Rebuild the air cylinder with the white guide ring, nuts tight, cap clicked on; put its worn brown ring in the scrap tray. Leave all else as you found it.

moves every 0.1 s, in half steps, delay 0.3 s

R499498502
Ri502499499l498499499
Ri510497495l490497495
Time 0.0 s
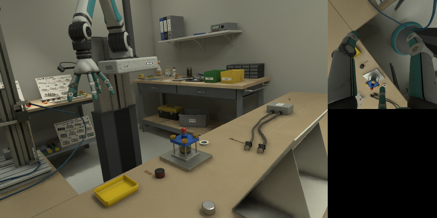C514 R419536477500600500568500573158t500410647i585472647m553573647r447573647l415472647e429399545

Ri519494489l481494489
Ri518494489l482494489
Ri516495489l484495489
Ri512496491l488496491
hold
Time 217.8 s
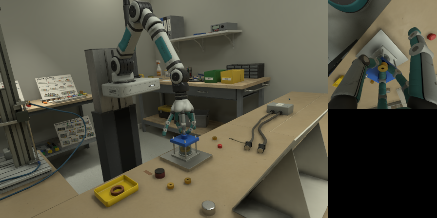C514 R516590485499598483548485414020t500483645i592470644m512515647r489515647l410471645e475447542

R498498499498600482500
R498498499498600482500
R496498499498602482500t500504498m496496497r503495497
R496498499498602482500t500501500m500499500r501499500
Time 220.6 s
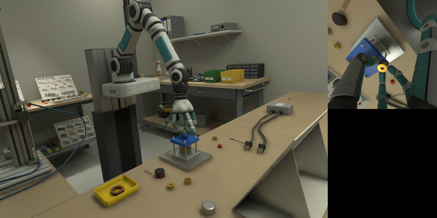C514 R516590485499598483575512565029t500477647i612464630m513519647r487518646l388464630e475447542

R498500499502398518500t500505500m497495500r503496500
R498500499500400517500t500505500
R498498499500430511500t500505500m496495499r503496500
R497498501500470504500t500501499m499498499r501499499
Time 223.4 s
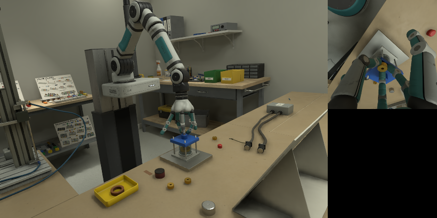C514 R516590486499599483541485410020t500483645i588471645m512514647r488516647l402468641e476447542

R496500499498602482500m493493495r506493495
R496500500498602482500m495493496r505495496
R496500500498602482500t500502499m498497499r502498499
R496500500498600482500t500500499m500501500r499500500l499500500
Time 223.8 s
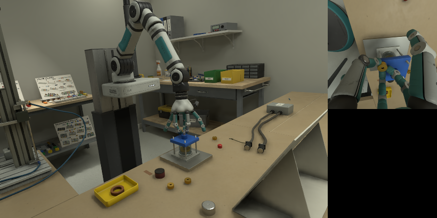C514 R516590485499599483465484408020t500483646i588471645m508516647r489515646l402468641e475447542

R496500500500562489500t500499500r499501501
R496500500501484503500m500501500r499501500
R498500499501422513500t500499500m500501500r499501500
R497498501500400517500t500498500i503499499m502502500r498502500l499499499
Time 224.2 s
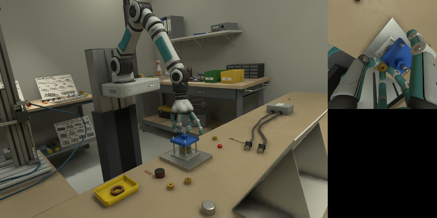C514 R516590485499598483410492458021t500482646i588471645m509516647r489515646l402468641e475447542

R497498501499398519500t500498500m502503500r498502500
R497498501500398517500
R498498499502398518500i510497494m502501500l493498495
R498498499502400518500t500499500i513496492m502500500l490497492
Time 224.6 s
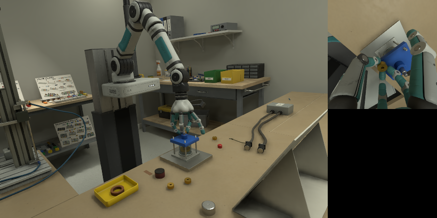C514 R516590485499599483426488434024t500480646i589471645m509518647r488516646l402468641e475447542

R497498501500400517500i513496492l489497492
R497498501500398517500i511496492m502499499l492498493
R498498499500398517500i509497493
R498500499501400520500i507498494l497499497
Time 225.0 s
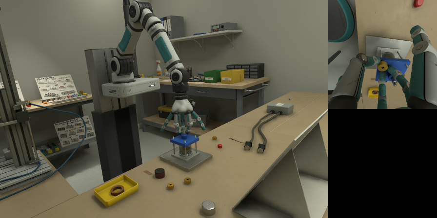C514 R516590485499599483495483402029t500478646i596469642m511520647r487518646l398466638e475447542

R500498500501400520500
R499498502502398518500
R497498501500398517500
R496498499500398517500
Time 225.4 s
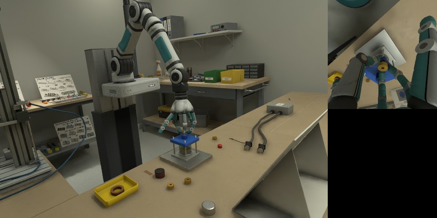C514 R516590485500598482566487426029t500477646i610464632m513519646r487517646l389464630e475447542

R498498499502398518500
R497498501502400518500
R497498501500400517500
R498498499500398517500
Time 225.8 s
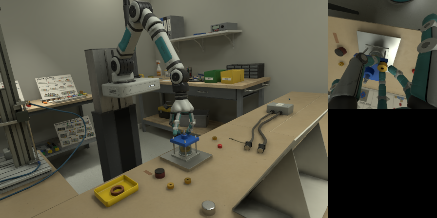C514 R516590485499598482600501503029t500477646i612464629m513519646r487518646l388463629e475447542

R499498502500398517500
R497500501500400517500
R497498501500400517500
R497498501501398520500t500503500m499498500r502498500
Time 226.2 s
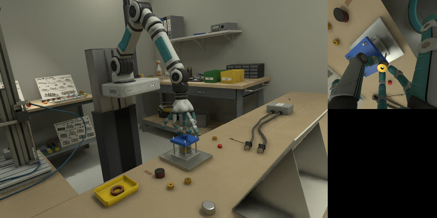C514 R516590485499598483569513571029t500477646i612464629m513519646r487518646l388463629e475447542

R498498499501398520500t500504500m498497500r503497500
R498500499501408515500t500504500r503496500
R498498499499446508500t500505500m497497500r503496500
Rt500501500m497497500r500501500
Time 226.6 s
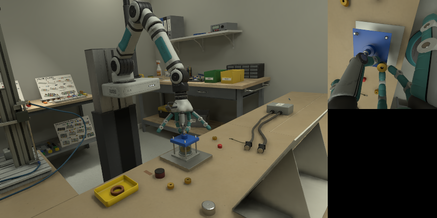C514 R516590485499598483498517598029t500478646i612464629m513518646r487518646l388463629e475447542

R497498501500498500500t500499500m499499500r500501499
Rt500504498i499500501m499498499r504496498l501500501
Rt500508496i495501504m498496497r505493497l504502504
Rt500505497i494502505m499498498r504496498l506502505
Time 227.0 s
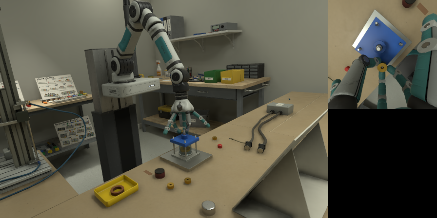C514 R516590485499598482456516588023t500481647i612464629m511516647r488516648l388463629e475447542

Rt500506497i494502505m498497498r504496497l506502505
R498500499500526496500t500507497i494502505r504495497l506502505
R498498499500568487500i494502505m498496498l506502505
R497498501500594483500i494502504m497496498l506502504
